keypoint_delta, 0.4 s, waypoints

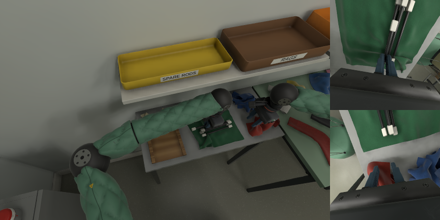R 414 692 356, -14 99 -3, -25 0 97, 35. L 191 695 341, -3 100 -1, 30 0 -95, 7. Base. Camera 748, -2 85 52, 100 3 0

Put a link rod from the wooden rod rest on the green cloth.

R500500500 L538506511499500504502500496 B500500500
